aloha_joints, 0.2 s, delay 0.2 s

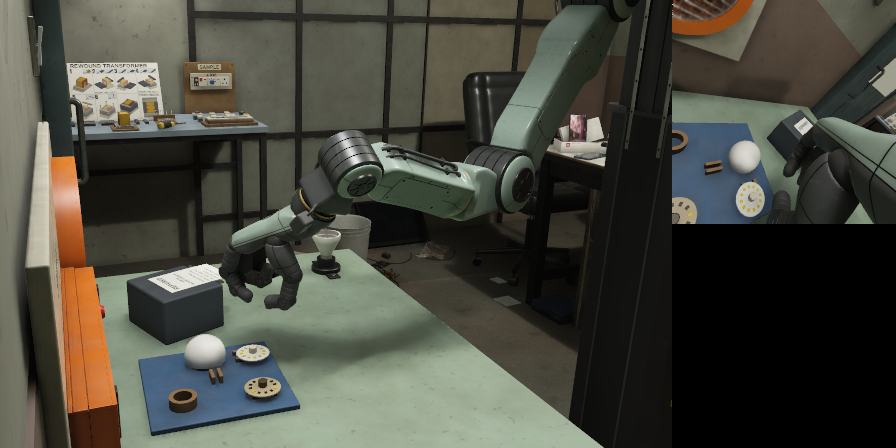R joints -27 35 73 -38 -93 64, 725 190 88, 3 -4 -100, 71 -70 5, 10, tips 22 35 129, 23 76 130, 7 52 89, -13 49 79. Torso joints 639. Base. Camera 863 1085 490, -26 -92 -29, -96 26 2
[-0.469, 0.610, 1.274, -0.658, -1.615, 1.124, 0.09, 0.022, 0.035, 0.129, 0.023, 0.076, 0.130, 0.007, 0.052, 0.089, -0.013, 0.049, 0.079, 0.639, 0.000, 0.000, 0.000]

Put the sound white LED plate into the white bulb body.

[-0.466, 0.610, 1.202, -0.649, -1.564, 1.178, 0.09, 0.022, 0.036, 0.128, 0.023, 0.077, 0.131, 0.008, 0.052, 0.089, -0.013, 0.049, 0.080, 0.639, 0.000, 0.000, 0.000]
